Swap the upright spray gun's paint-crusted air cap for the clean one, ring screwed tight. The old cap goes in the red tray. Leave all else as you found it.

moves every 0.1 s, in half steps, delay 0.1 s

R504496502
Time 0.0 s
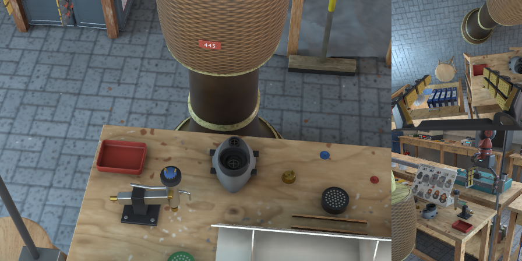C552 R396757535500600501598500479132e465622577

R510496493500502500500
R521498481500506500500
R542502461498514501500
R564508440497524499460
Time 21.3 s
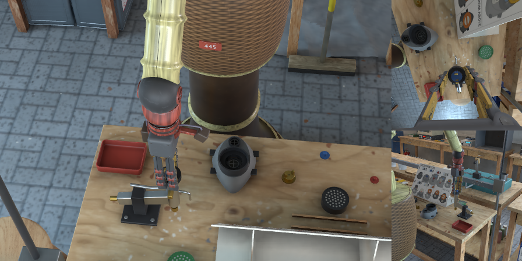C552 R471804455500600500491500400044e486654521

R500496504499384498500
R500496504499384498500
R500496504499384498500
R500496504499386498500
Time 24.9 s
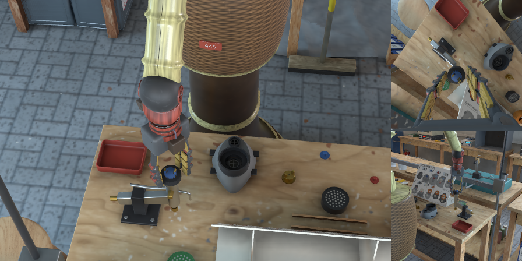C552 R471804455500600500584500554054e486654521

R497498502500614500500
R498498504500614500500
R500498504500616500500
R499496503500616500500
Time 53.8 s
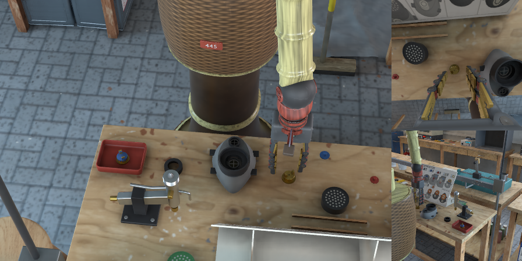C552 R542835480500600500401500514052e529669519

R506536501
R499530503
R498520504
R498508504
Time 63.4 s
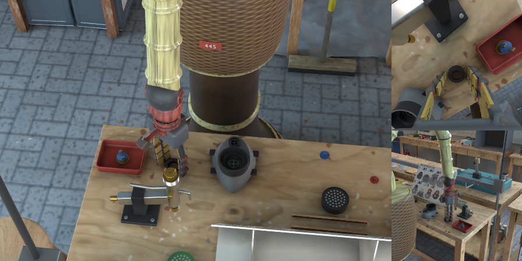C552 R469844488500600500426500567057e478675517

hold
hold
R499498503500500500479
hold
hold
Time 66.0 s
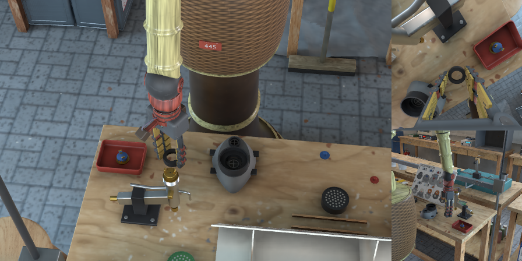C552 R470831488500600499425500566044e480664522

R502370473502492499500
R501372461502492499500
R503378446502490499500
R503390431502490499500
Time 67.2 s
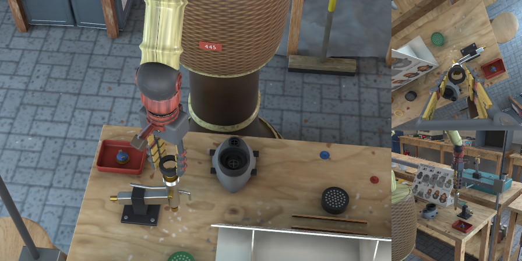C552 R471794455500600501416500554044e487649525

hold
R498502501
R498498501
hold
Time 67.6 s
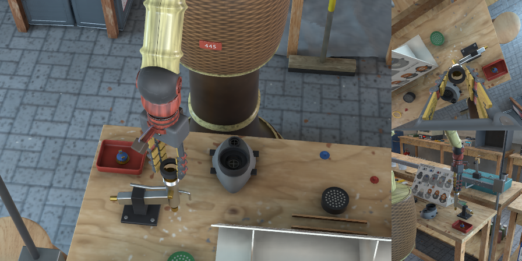C552 R472797455500600500416500554044e487650524

hold
hold
R498496504
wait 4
R497498502
R496500500
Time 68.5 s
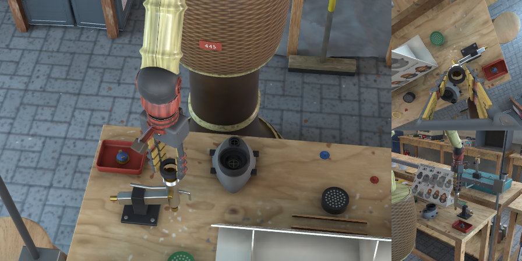C552 R471798455500600500416500554044e487650524

hold
R498500501
R499500503
R499502503
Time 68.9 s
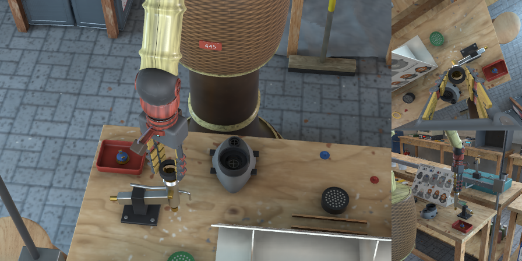C552 R471798455500600500416500554044e486651523

hold
R499500503
R499500503
R498502504
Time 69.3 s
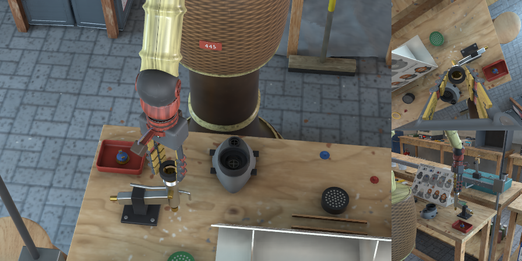C552 R471799455500600500416500554044e486651523

R498504504
R499504503
R499506503
R498506501
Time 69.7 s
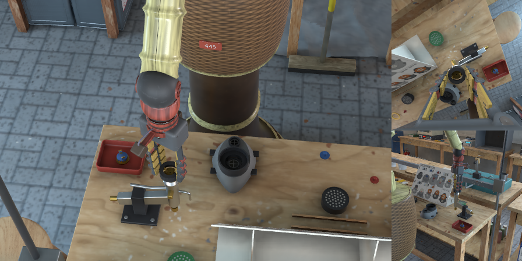C552 R471800455500600500416500554044e486652522

R499508503
R499506503
R499506503
R499504503
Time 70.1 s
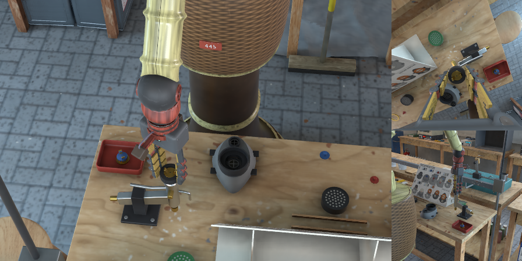C552 R471802455500600500416500554044e486654521

hold
R498496504
hold
hold
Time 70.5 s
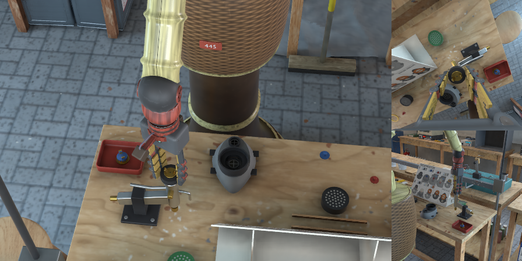C552 R471803455500600500416500554044e486654521

hold
hold
hold
R498498504500516500500
R499500506500536500500
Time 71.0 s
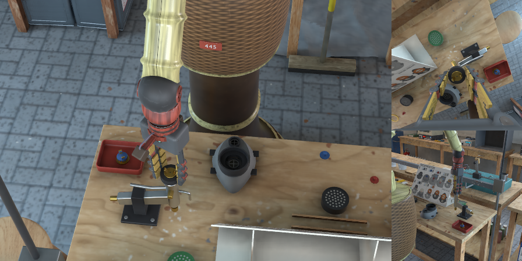C552 R471803455500600500416500554044e486654521

R499500506500568500500
R499500506500598500500
R499500506500614500500
R499500506500616500500
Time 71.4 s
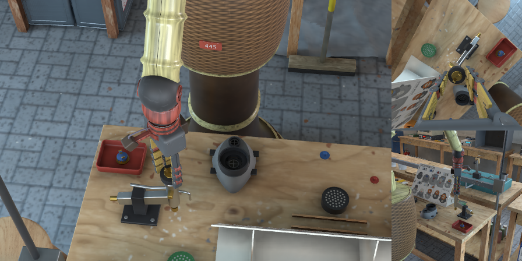C552 R471803455500600500457500590044e486654521

R500500504502616499500
R500500504502616499500
R500500504500616500500
R500500504502616499500
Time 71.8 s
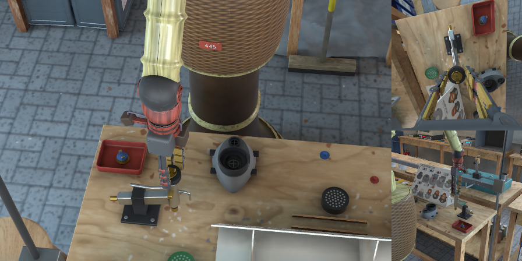C552 R471803455500600500537500593044e486654521

R500500504502618499500
R500500504502618499500
R499500503502616499500
R499500503500616500500
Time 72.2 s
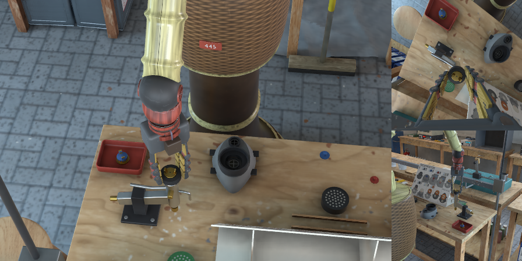C552 R471803455499600500594501535044e486654521

R499500503499616498500
R499500503499616498500
R499500503500616500500
R499500503500616500500
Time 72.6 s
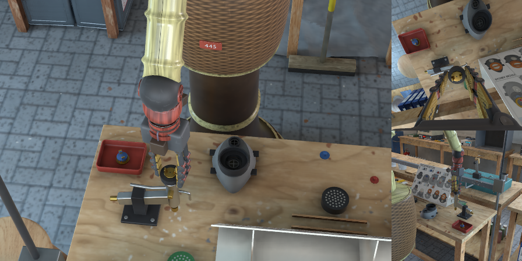C552 R471803455499600500589501455044e486654521

R499500503499616498500
R499500503499616498500
R499500503500616500500
R498500504500618500500
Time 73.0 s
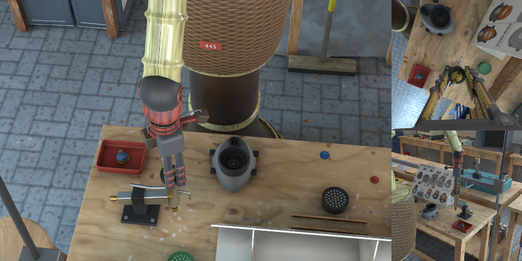C552 R471803455500600500528500404044e486654521

R498500504500618500500
R498500504500616500500
R498500504500616500500
R498500504500608500510
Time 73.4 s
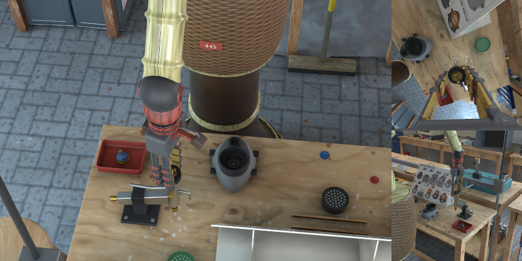C552 R471803455500600500448500415044e486654521

R498500504500570500500
R498500504500528500500
hold
hold
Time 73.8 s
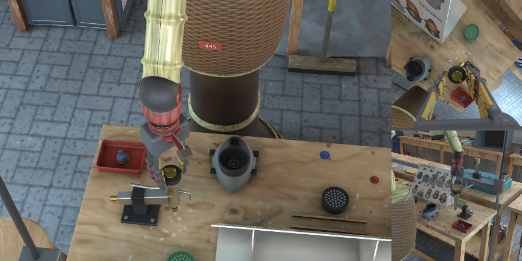C552 R471804455500600500417500444054e486654521

hold
R499496503500492500500
R499496503500454500500
R499496503500412500500
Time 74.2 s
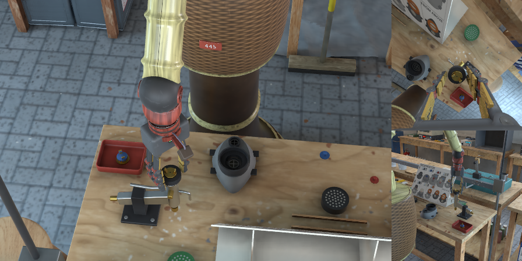C552 R471804455500600500420500439055e486654521

R499496503499390498500
R499496503499386498500
R497496502500386500500
R497496502500384500500
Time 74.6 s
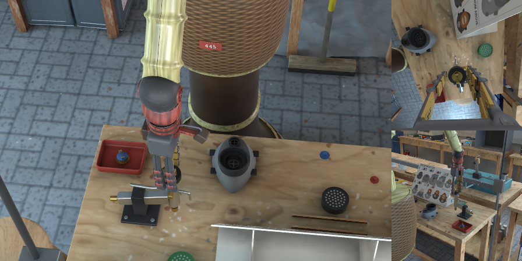C552 R471804455500600500485500401055e486654521

R499496503500384500500
R499498503499386498500
R499498503499386498500
R498496504500386500500
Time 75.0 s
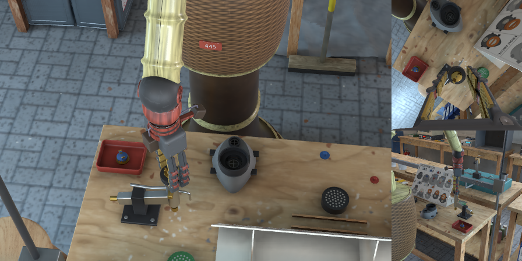C552 R471804455500600500563500422055e486654521

R498496504498384501500
R499496503498384501500
R499496503500386500500
R498496501500386500500
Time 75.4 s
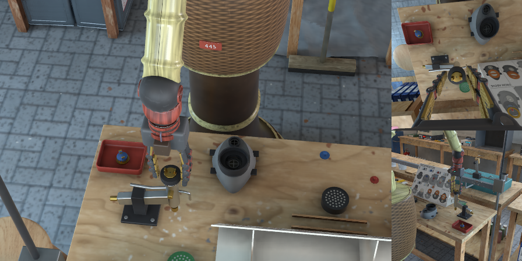C552 R471804455500600500600500493055e486654521

R498498501499386498500
R499498503499386498500
R499496503500384500500
R498496504498384501500
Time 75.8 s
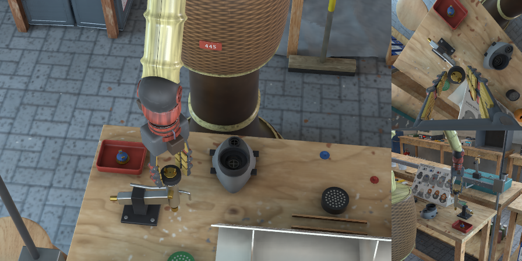C552 R471804455500600500573500568055e486654521

R499496503498386501500
R499496503500386500500
R498496501500384500500
R498496501499384498500
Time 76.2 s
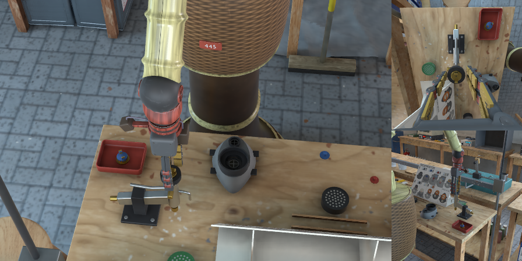C552 R471803455500600500499500600055e486654521

R499498503499386498500
R498496504500392500481
R498496504500426500500
R499496503500462500500
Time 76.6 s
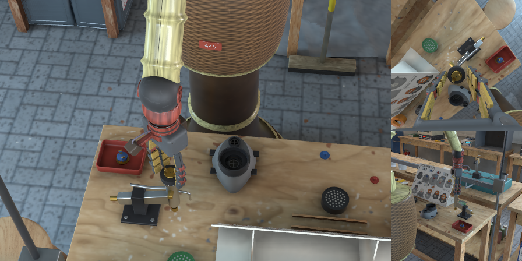C552 R471803455500600501429499570055e486654521

hold
hold
hold
hold
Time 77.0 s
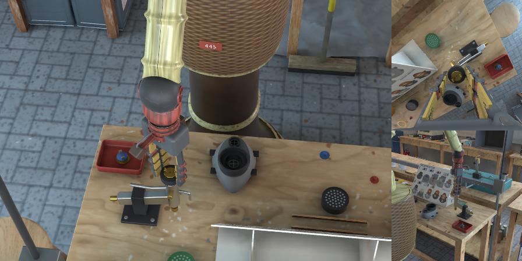C552 R471803455500600501423499563045e486654521

hold
hold
R498496504499516498500
R498496504499536498500
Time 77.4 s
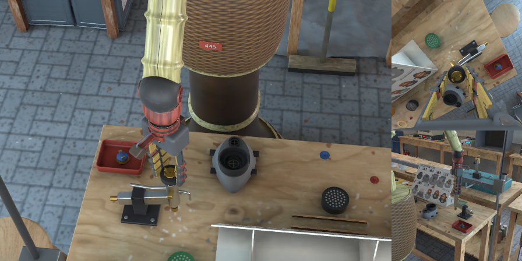C552 R471803455500600501423499564044e486654521

R498498504500568500500
R498498504500598500500
R498498504500612500500
R498498504500616500500
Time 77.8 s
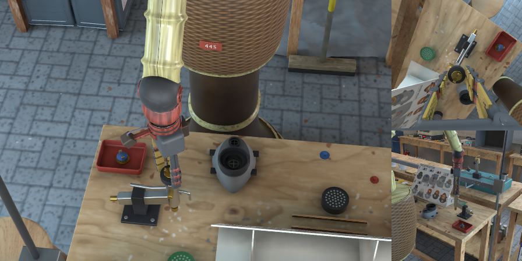C552 R471803455500600500468500595044e486654521

R498498504500616500500
R498498504500616500500
R498498504500616500500
R498498504500616500500
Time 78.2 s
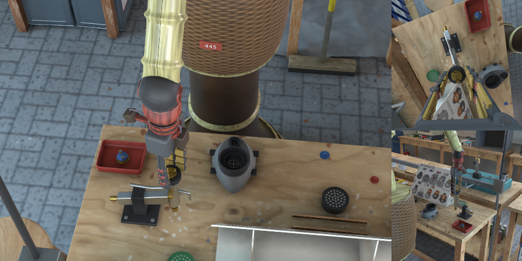C552 R471803455500600500548500588044e486654521

R498498504500616500500
R498498504500616500500
R498498504502616499500
R498498504502614499500
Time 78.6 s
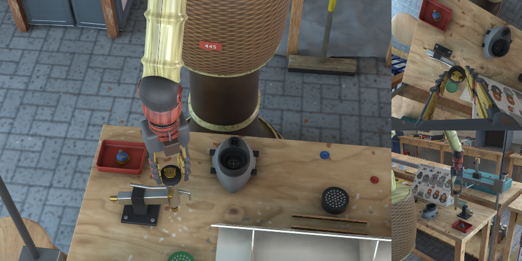C552 R471804455500600500597500524044e486654521

R498498504502614499500
R499498506502616499500
R499498506500616500500
R499498506502616499500
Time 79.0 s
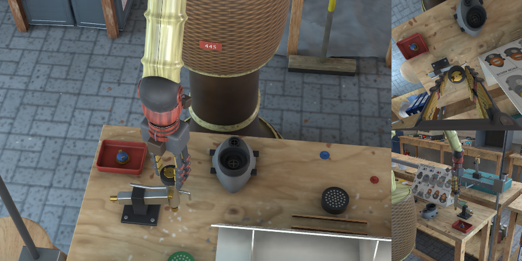C552 R471804455500600500583500445044e486654521

R500498504502616499500
R500498504500616500500
R500498504500616500500
R499498503500616500500
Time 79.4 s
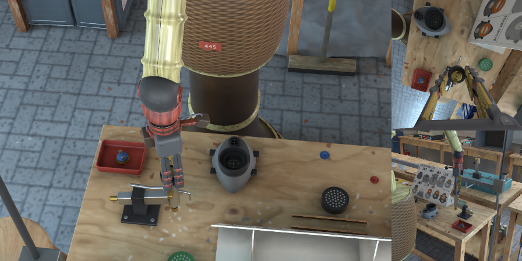C552 R471804455500600500515500401044e486654521

R499498503500616500500
R499498503500616500500
R499498503500616500500
R499498503499608498510
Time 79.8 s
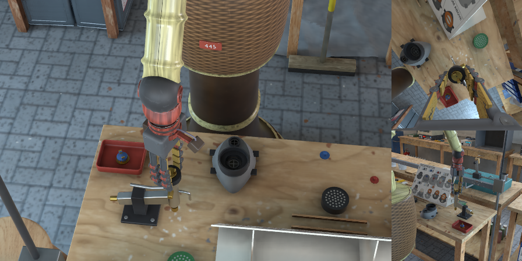C552 R471804455500600500437500422044e486654521

R499498503499570498500
hold
R499496503502504499500
hold
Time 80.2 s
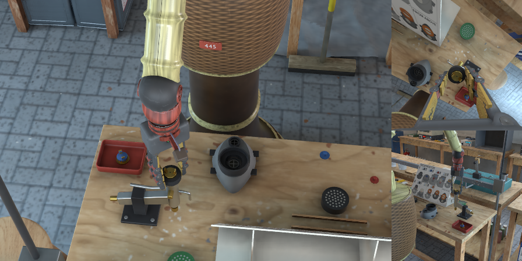C552 R471804455500600499411500454045e486654521

hold
hold
hold
R499498503498492501500
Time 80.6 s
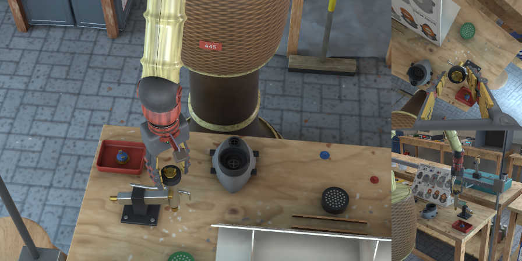C552 R471804455500600500411500454054e486654521

R499498503498454501500
R499496503500412500500
R498496501500390500500
R498496501500386500500
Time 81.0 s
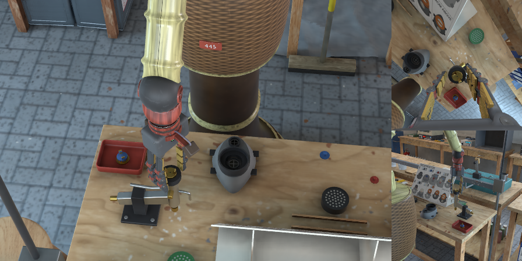C552 R471804455500600500437500422054e486654521

R498498504500384500500
R499496503499384498500
R499496503499386498500
R497496502498386501500
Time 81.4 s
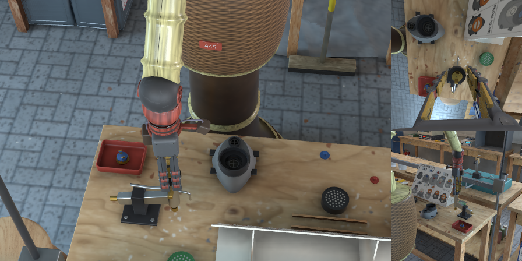C552 R471804455500600500515500401054e486654521

R498498504498384501500
R499498503500384500500
R499496503500386500500
R498496501500386500500
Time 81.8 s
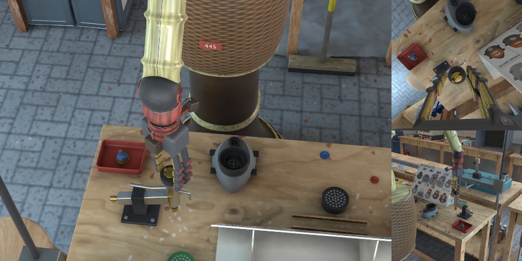C552 R471804455500600500583500444054e486654521

R499496503500386500500
R499496503499384498500
R499496503497384499500
R498498504498386501500
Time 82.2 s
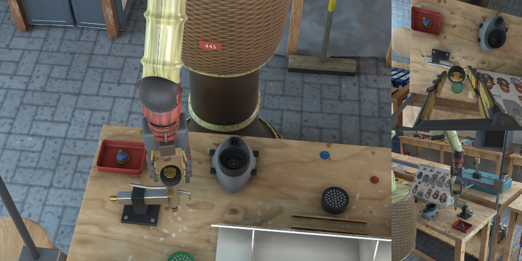C552 R471804455500600500597500523054e486654521

R498498504498386501500
R498496501500384500500
R498496501500384500500
R498496501498386501500
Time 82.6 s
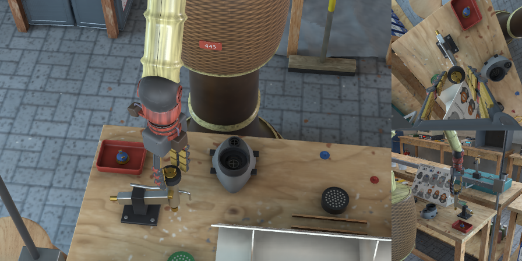C552 R471804455500600500550500587054e486654521

R499498503498386501500
R499496503500386500500
R499496503500384500500
R499496503499392498481
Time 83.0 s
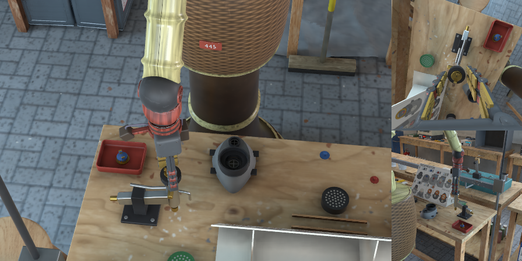C552 R471804455500600500470500596054e486654521

R499498503499426498500
R498498504500462500500
hold
R499496503
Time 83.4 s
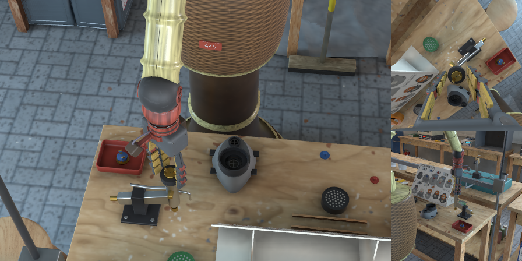C552 R471804455500600500431500572052e486654521

hold
hold
hold
hold
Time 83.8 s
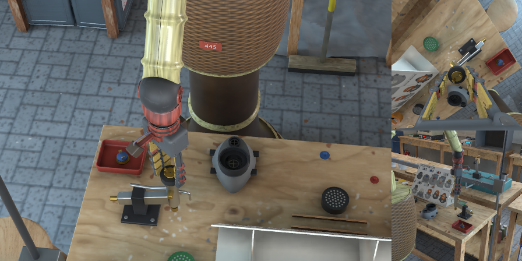C552 R471804455500600500431500572045e486654521

R498496504500514500500
R498496504500536500500
R498496504500570500500
R498496504500598500500
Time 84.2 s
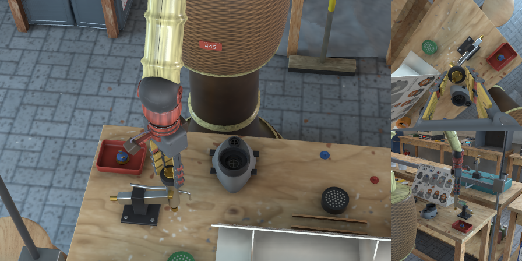C552 R471804455500600500444500583044e486654521

R498496504500612500500
R498496504500616500500
R498496504500616500500
R498496504500616500500
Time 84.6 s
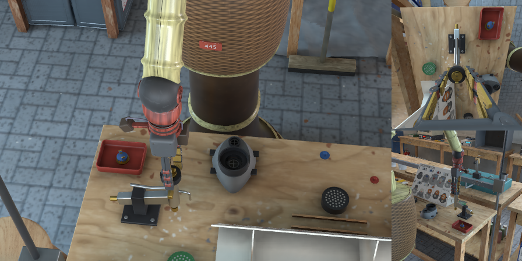C552 R471804455500600500520500598044e486654521

R498496504502616499500
R498496504502616499500
R498496504502616499500
R498496504502616499500
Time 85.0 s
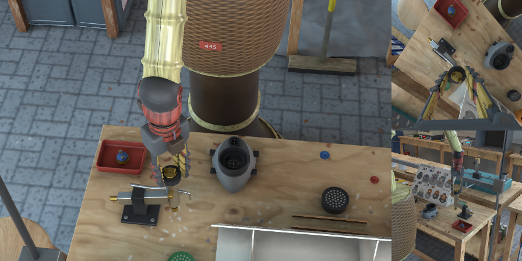C552 R471804455500600500586501552044e486654521

R499496506502616499500
R499496506501616497500
R499496503501616497500
R499496503501616497500
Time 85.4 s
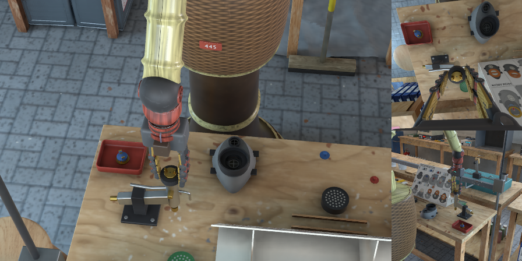C552 R471804455499600500596501472044e486654521

R499496503499616498500
R499496503499616498500
R499496503499616498500
R499496503499616498500
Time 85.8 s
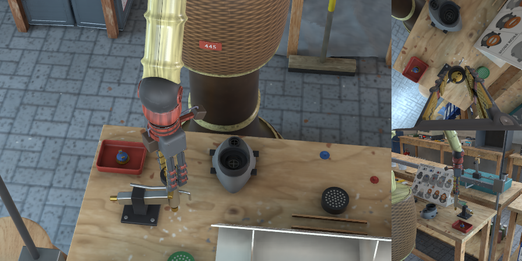C552 R471804455500600500544500410044e486654521

R499496503499616498500
R499496503499616498500
R499496503500616500500
R499496503500616500500
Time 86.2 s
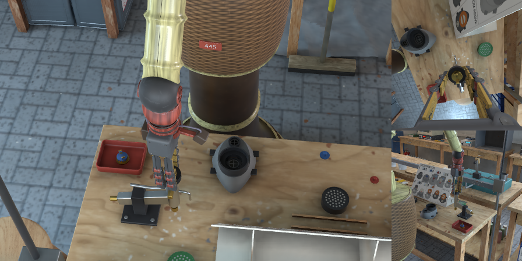C552 R471804455500600500463500407044e486654521

R498496501500616500500
R498496501500608500510
R497496502500570500500
hold
